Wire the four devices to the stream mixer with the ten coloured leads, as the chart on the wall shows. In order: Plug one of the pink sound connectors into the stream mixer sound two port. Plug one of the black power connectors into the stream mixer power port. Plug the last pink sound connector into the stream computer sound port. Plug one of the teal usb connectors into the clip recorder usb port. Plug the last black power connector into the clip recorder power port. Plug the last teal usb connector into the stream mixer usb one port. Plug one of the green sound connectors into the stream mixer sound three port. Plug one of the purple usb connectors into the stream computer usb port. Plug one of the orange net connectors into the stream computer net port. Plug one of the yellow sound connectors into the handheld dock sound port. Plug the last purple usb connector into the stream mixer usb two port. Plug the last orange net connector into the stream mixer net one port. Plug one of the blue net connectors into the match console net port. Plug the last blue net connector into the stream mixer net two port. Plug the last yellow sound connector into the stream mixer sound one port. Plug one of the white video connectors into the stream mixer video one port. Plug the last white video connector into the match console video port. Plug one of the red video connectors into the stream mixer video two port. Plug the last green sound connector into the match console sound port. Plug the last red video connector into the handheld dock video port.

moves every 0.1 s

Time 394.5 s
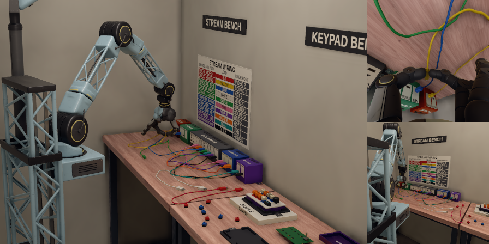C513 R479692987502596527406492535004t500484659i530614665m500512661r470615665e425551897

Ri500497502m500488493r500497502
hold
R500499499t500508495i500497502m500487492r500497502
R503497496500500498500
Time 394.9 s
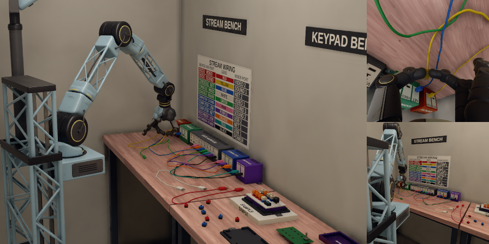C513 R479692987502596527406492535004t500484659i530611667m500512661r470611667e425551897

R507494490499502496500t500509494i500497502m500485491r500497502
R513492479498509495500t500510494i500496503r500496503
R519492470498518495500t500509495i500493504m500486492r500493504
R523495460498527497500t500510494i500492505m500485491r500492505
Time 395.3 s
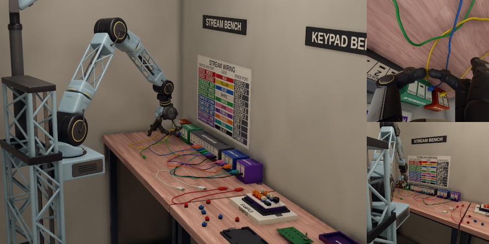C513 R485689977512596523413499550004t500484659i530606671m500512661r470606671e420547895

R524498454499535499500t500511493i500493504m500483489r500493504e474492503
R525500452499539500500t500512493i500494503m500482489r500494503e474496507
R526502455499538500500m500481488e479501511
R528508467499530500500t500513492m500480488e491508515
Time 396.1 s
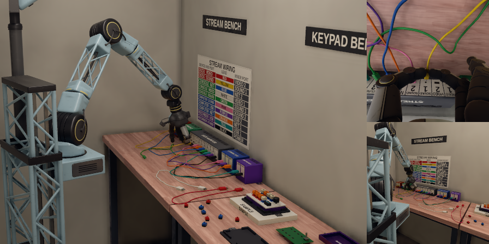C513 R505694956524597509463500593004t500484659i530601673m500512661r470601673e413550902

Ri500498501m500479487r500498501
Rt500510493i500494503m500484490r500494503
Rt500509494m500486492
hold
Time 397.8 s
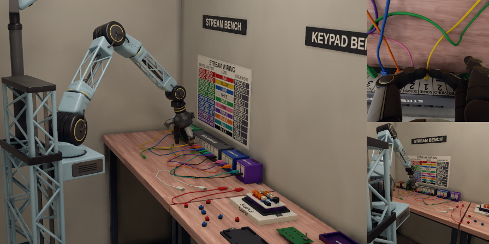C513 R510695957525597509463501593004t500484659i530595676m500512661r470595676e417554905

R503500501t500511493m500483490
Rt500513492m500481488
Rt500514491m500478486
Rt500516489m500476483
Rt500517488m500474481
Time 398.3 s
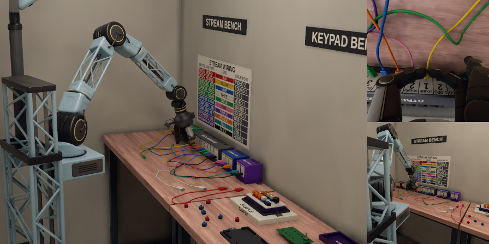C513 R510695958525597509463501593004t500484659i530595676m500512661r470595676e417554905

Rt500518487m500472480
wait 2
R502500501t500515490i500499500m500477485r500499500
Rt500511493m500484490
R501499500t500504498m500494497
R500498500t500499500i500501500m500500501r500501500
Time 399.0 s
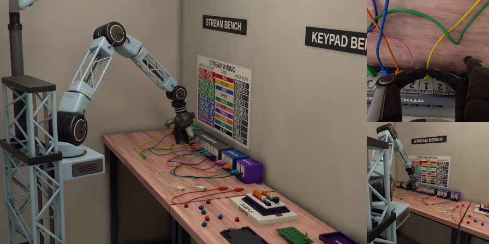C513 R511695958525596509462501593004t500484659i530594676m500512661r470595676e417554905

Rm500501500
Rt500498500
Rm500502500
R499500500500500501500t500496500m500504500r500499500
R499500500500499502500t500498500
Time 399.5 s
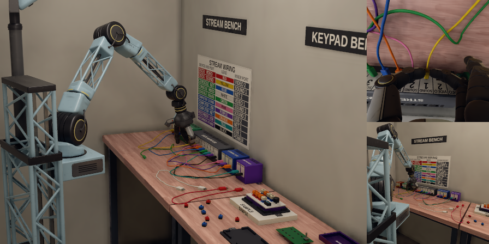C513 R510695958524597509462501593010t500482659i530595676m500514661r470595676e417554905

R498501500500499503500
R498501500500500503500i500513493r500513493
R498501499500500503500t500501499i500517491m500500499r500520489
R498501499500500503500i500520487r500520488
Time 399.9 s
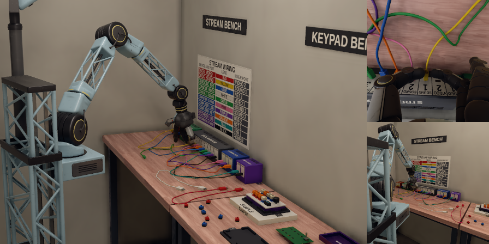C513 R509695958520598509462500592011t500481658i530608670m500516661r470609669e419554904

R498501499500499504500i500515489r500517488
R497501500500499504500i500512490r500511491
R498501500500500503500i500509493r500508494
R499501500500500502500
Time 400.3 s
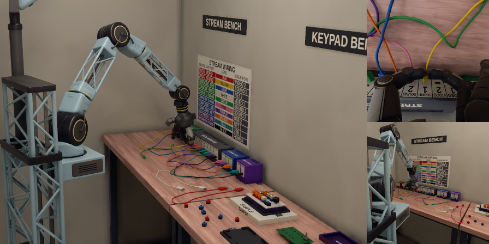C513 R508696958515598509461498592011t500482658i530623658m500516660r470624658e422554903

Rr500502498
hold
Rt500502500m500498500
Rt500505500m500495500
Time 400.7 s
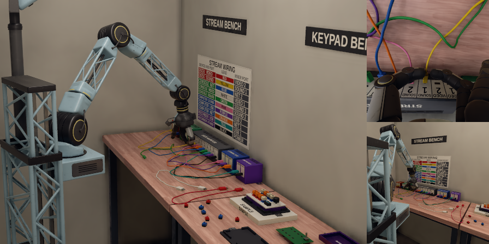C513 R508696958515599509461498592010t500482658i530624657m500515660r470624657e422554903

Rm500495500
Rt500505500m500495500
Rt500504500m500495500
Rt500504500m500495500
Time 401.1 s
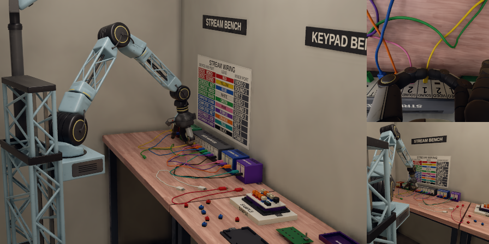C513 R508696958515599509461498592000t500488658i530624657m500509661r470624657e422554903

Rt500504500m500495500
R503500500t500505499m500494499
R505500501t500505499
R506500501t500506499
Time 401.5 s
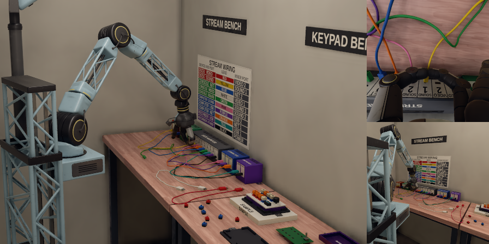C513 R509696958515599509461498592000t500489659i530624657m500508662r470624657e423555903

R507499502
R509500503t500503499m500497498
R511500504t500501498m500497497r500500501
R513500504i500499501r500499501
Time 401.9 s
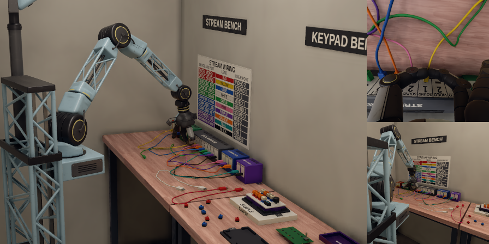C513 R510696958514599508461498592000t500489659i530624657m500509662r470625657e423555903

R514500504t500503497i500497503m500493495r500495504
R511501504t500505496i500493506m500491494r500493506
Rt500505498i500491507m500492495r500492506e501504504
Rt500505498i500492507m500490495r500492506
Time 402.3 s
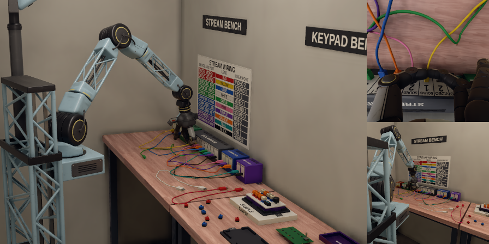C513 R511696958514599508461498592000t500489657i530618663m500508660r470618662e424556903

Ri500492506r500492506
Ri500492505r500492505
Rt500506498i500492505m500490495r500492505
Ri500492505r500492505
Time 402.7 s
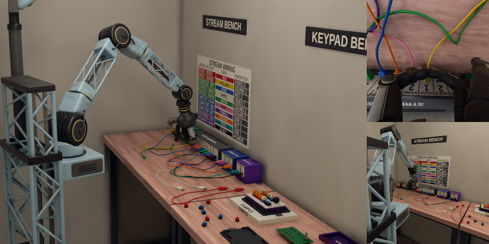C513 R511696958514599508462498592000t500489657i530607670m500507660r470607669e424556904

Ri500492505r500492505
R509500504r500493504
R507500503t500503499i500502498m500494497r500502499
R505500502t500497500i500513492m500502499r500515490
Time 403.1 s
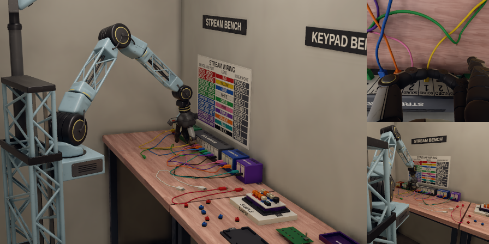C513 R511696958515599509462498592000t500489657i530603673m500507660r470603672e423556904

R503500501t500493501i500516489m500508500r500523484
R501500500t500493501i500515489m500508500r500518487
R499499498t500492502i500507494r500510492
R498499497t500493502i500507494r500504497
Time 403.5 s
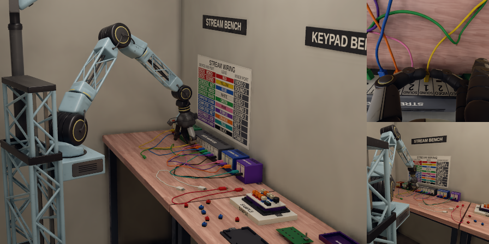C513 R510696958515598509461498592009t500482658i530616665m500515660r470623658e423555903

R497496498t500496501
R497492498t500499500m500501500
R498486497499500502500t500497500i500505496m500504500
R500481494498500504500t500494500m500508500
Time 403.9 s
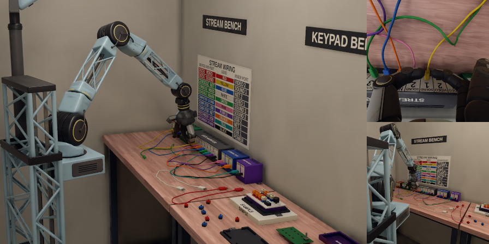C513 R509692956513599508461498592015t500479658i530618663m500518660r470625657e422553902

R502480488496501507500t500494500i500505496
R503483479494502510500i500505495
R505488465495506510500i500504496
R505493452497510507500e506492485
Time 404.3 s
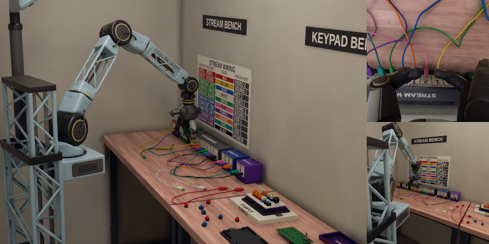C513 R510685946502600502467499594026t500474658i530621661m500524660r470625657e425551898

R505496444498512504500i500505496e502488482
R504498443499513502500e500486481
R505500443500514501500e500486480
R505500442500514500500i500501499
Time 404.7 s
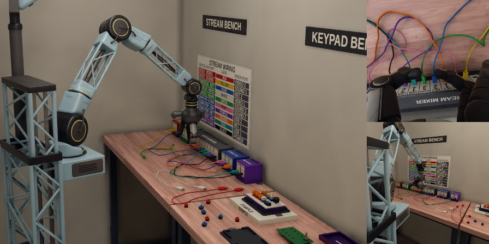C513 R512685922500600501485499599026t500474658i530625657m500524660r470625657e425546890

R504500443499514500500
R504500444499514500500
R504500444499514500500
R505500443499514500500e503492484
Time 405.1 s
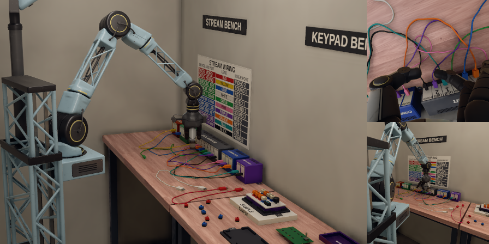C513 R513685899500600501505499600027t500474658i530625657m500524660r470625657e426541881

R505500443500514501500e503493485
R505500443500514500500
R504500443499514500500
R504500443499514500500
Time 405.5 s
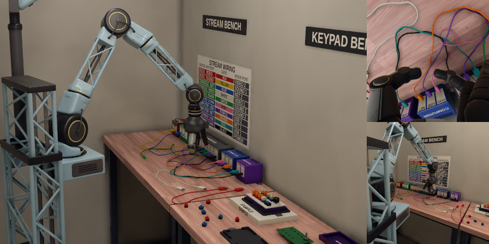C513 R515685875500600501525499597027t500474658i530625657m500524660r470625657e428538874

R504500444499513500500
R504500443500513500500
R504500444500514500500e510500487
R505500443499514500500
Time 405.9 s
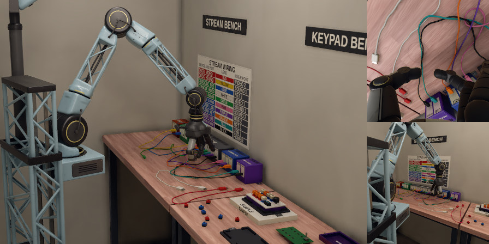C513 R516685852501600502544498590027t500474658i530625657m500524660r470625657e431537866

R505500444499514501500
R504501443499514501500
R504506444500513500500
R504513448500511500500
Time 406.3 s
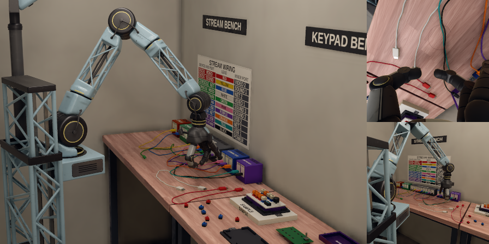C513 R517686829500600501560499580027t500474658i530625657m500524660r470625657e437537860

R503522458499507500500e526512492
R503527470499504500500e526515496
R501525482e521513498
R501518490
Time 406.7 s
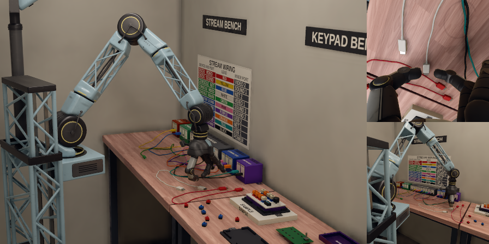C513 R518695818500600501565500576027t500474658i530625657m500524660r470625657e447543856

R500509496
hold
hold
hold
hold
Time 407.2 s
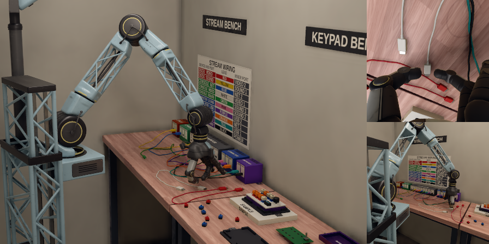C513 R518698817500600501564499576027t500474658i530625657m500524660r470625657e449544856

R500501500499500498500
R499502500498500495500
R498503501497500493500
R498504502496500491500
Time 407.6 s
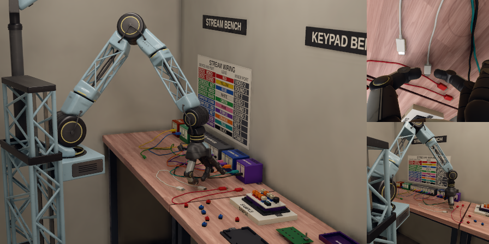C513 R518699817507600498564497576027t500474658i530625657m500524660r470625657e447542856

R498506502495499489500
R497506502494499488500
R497505501495499490500
R498505502496499492500
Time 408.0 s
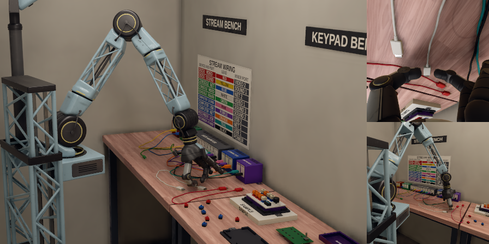C513 R518701817522597491563493578027t500474658i530625657m500524660r470625657e443539855

R499509500498500495500
R499511500t500502500m500498500
R499508500500500499500t500505500m500495500
Rm500495500
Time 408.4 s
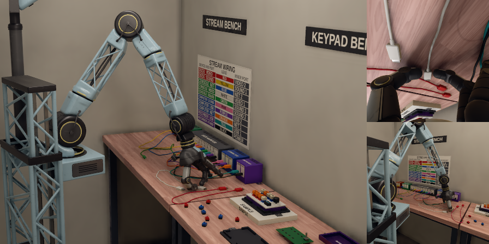C513 R517704818525596489562492578021t500476658i530625657m500521660r470625657e444539851

Rt500504500m500495500
Rt500503500m500495500
R501500500t500503500m500495500
Rt500503500m500499500
Rt500502498i500499501m500494497r500499501
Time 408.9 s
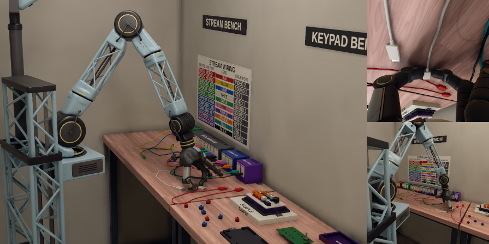C513 R517704818525596490562492578014t500479658i530625657m500517661r470625657e444539851

R500499500t500503498i500497503r500498502
R500492500i500496503r500497503
R500483500m500495498
R500473500i500498502m500494498r500497502
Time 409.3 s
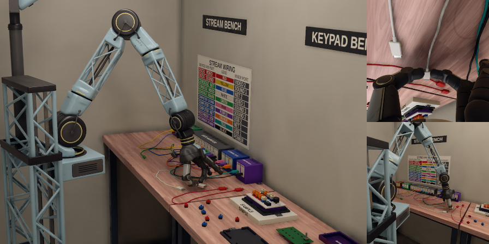C513 R517700818525596490562492578012t500480658i530621660m500515660r470622660e441538852

R499465500500499500500t500504498i500496504m500493497r500498502
R495457500500496500500i500494504m500492497r500497502e463484508
R490452499500492500500t500505498i500498502m500491496r500495504
R483455499499487500500t500506497i500499501r500496503e453479490
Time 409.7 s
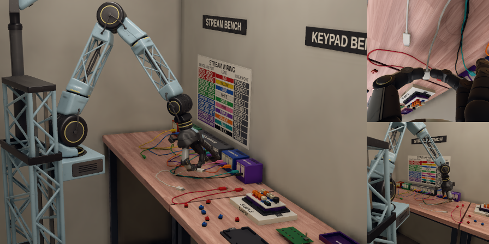C513 R515682818527596492556491583011t500480658i530618663m500515660r470617663e426531854

R477462498499482501500t500507497i500497502m500489495r500495503e454480483
R474468499499479501500i500499500m500489494r500496503e455481473
R473472499500478501500t500508496i500501499m500488493r500496503e455482463
R475474498500480500500i500497502m500487493r500497502
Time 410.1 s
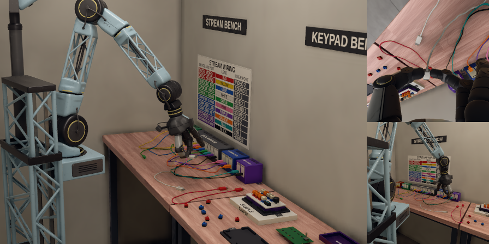C513 R504668817527596500529492595011t500480658i530617664m500515661r470613667e407522843

R480480499500484500500
R486486499500488500500t500509495i500495504m500485491r500498501
R493494499500493501500t500510495i500496503r500498501
R498498500
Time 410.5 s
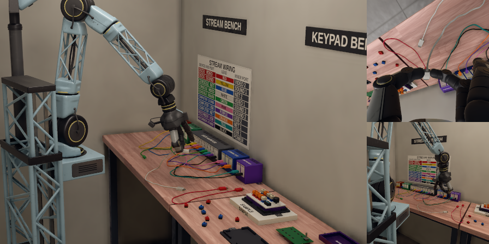C513 R499663817527596504515492599011t500480658i530611668m500515661r470609668e396519830

Rt500511494i500499500m500483490r500498502
hold
Ri500498501m500482489r500497502
Rt500512493i500496502m500481488r500498501
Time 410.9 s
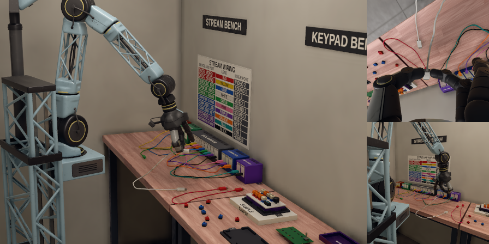C513 R499663817527596504515492599011t500480658i530609669m500515661r470607670e396519831

hold
Rt500513493i500496502m500480488r500498501
Rt500513492i500497502m500479487r500497502
hold
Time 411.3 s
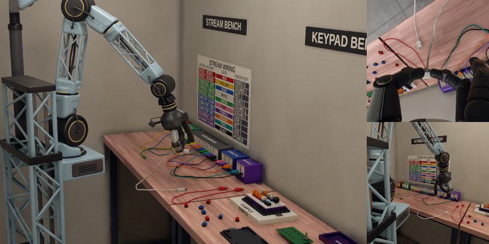C513 R499663817527596504515492599011t500480658i530604671m500515661r470605672e396519831

R499499503499500499500t500514492i500498502m500478486r500497501
R498498507498500498500
R496496518498498497500t500515491i500497501m500476485r500497501
R494493531499496498500
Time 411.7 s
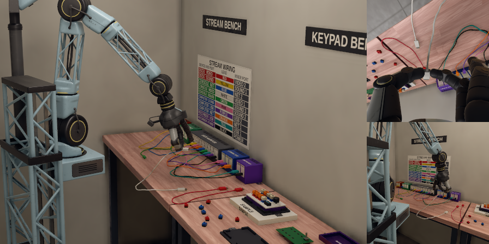C513 R498662822530595502513494599011t500480659i530601673m500515661r470601673e393519828

R493490543500495499500t500516490m500475483r500498501
R491489550500494500500i500498501r500498501
R490489554500494500500t500517489m500474482r500497502
R490489555501494500500i500497502
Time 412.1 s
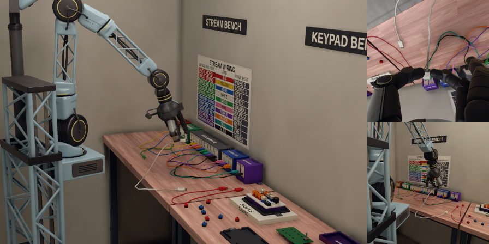C513 R495658843530595504505495600011t500480659i530599674m500515661r470599674e387519821

R489490555501494500500t500518489m500473481r500497502
R489493555501493500500
R488496554501494501500i500497501m500472480r500497501
R487499554501494501500
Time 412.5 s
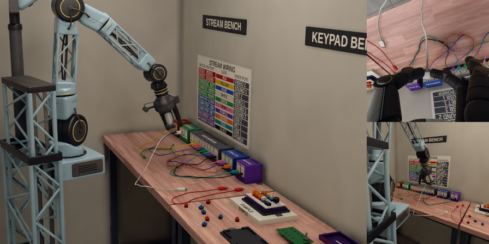C513 R491655865529595506497494600011t500480659i530596676m500514661r470596676e386519823

R486503554501494500500
R485506554501494500500
R484508554501495500500
R484510553501495500500
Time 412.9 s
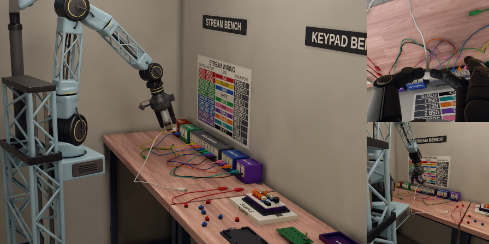C513 R485658888529595509489494599011t500480659i530595676m500514661r470595676e389519831

R484511552501495500500
R484511552500495501500
R485510553501495501500e503505536
R486511554501495500500e502506538
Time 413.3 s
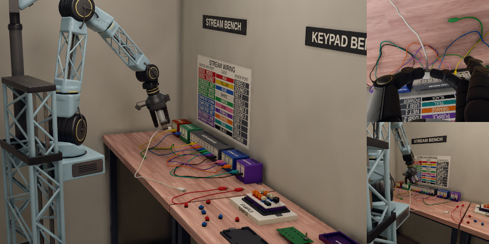C513 R479663909528595510483494598011t500480659i530595676m500514661r470595676e391520845

R489513555501495500500
R494515555501494500500
R501516552501494500500
R506517551501494500500
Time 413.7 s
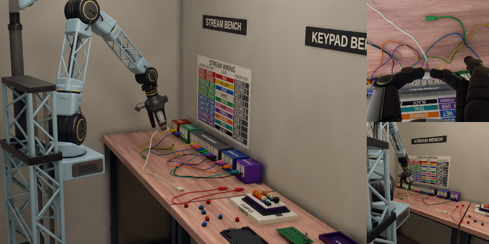C513 R477669932527595513475494597011t500480659i530595676m500514661r470595676e394525862

R510518551501494500500
R515520550501494500500
R517520548501494500500
R519521548501493500500
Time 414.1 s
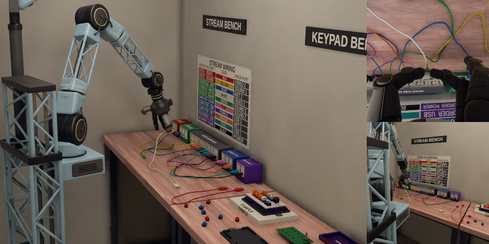C513 R483677953526596515467494594011t500480659i530595676m500514661r470595676e402533880

R520522546501494500500
R522525543501494499500
R523528535501496499500
R523529524501497500500e523526527
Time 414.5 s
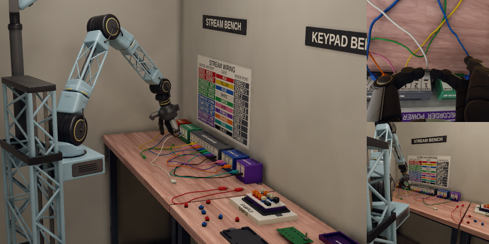C513 R492688969525596516460495592011t500480659i530595676m500514661r470595676e412544895

R520525513e519521519
R515519506e514514511
R509511502501500499500e509507504
hold
